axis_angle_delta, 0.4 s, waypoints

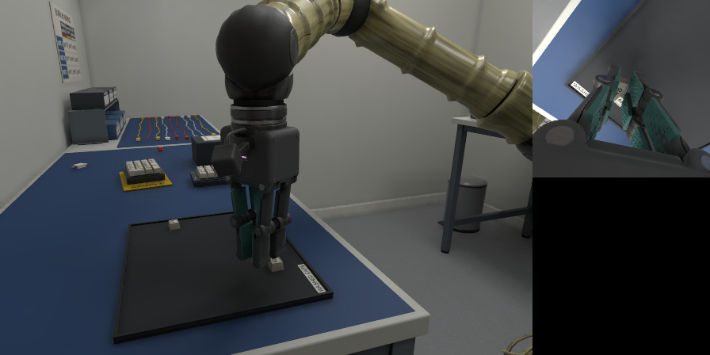R 672 110 921, 0 0 -100, 75 -66 0, 15. Camera 652 521 1129, 3 -96 -28, -100 -3 -1

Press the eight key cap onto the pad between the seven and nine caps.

position: 2.9 -10.1 1.7; rotation: 0.01 0.00 -1.00 26.6; gripper: 0.0
